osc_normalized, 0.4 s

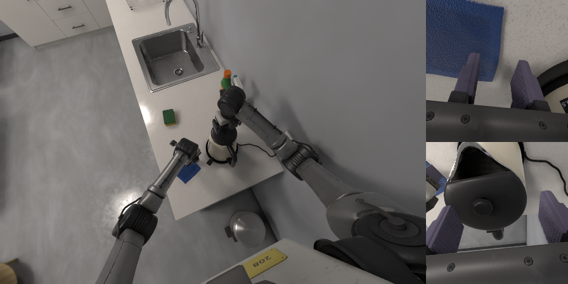R 481 -208 1169, 0 0 -100, 0 -100 0, 94. L 465 -15 961, 0 0 -100, 39 -92 0, 40. Base. Camera 211 -23 1798, 33 -15 -93, -40 -92 0

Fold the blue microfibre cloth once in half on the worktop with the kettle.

[0.000, 0.000, 0.000, 0.000, 0.000, 0.000, -1.00, -0.001, -0.001, -0.069, 0.000, 0.000, 0.000, 0.14, 0.000, 0.000, 0.000]
